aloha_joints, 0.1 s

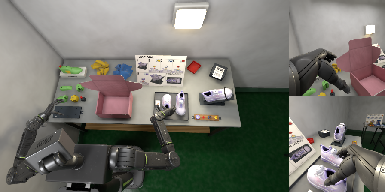R joints -9 49 -13 106 -9 -67 138, 471 -448 149, 66 2 -75, 4 -100 1, 77, tips 13 -5 105, 18 84 105, 3 84 105, -11 85 102, -24 84 87. L joints -41 48 37 131 97 -35 -2, 390 296 343, 32 -64 -70, -91 1 -42, 81, tips 13 10 103, 18 -89 104, 3 -90 105, -10 -90 102, -24 -88 86. Torso joints 879. Base. Camera 64 -358 1389, 37 8 -93, 3 -100 -7
[-0.723, 0.835, 0.641, 2.290, 1.688, -0.616, -0.032, 1.00, 0.013, 0.010, 0.103, 0.018, -0.089, 0.104, 0.003, -0.090, 0.105, -0.010, -0.090, 0.102, -0.024, -0.088, 0.086, -0.155, 0.862, -0.233, 1.849, -0.158, -1.174, 2.409, 0.96, 0.013, -0.005, 0.105, 0.018, 0.084, 0.105, 0.003, 0.084, 0.105, -0.011, 0.085, 0.102, -0.024, 0.084, 0.087, 0.879, 0.000, 0.000, 0.000]

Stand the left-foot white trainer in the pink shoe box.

[-0.723, 0.835, 0.640, 2.289, 1.689, -0.616, -0.033, 1.00, 0.013, 0.010, 0.103, 0.018, -0.089, 0.104, 0.003, -0.089, 0.105, -0.011, -0.090, 0.102, -0.024, -0.088, 0.086, -0.009, 0.767, -0.337, 1.661, -0.162, -1.200, 2.311, 0.95, 0.013, -0.005, 0.104, 0.018, 0.084, 0.105, 0.003, 0.084, 0.105, -0.011, 0.085, 0.102, -0.024, 0.084, 0.087, 0.879, 0.000, 0.000, 0.000]
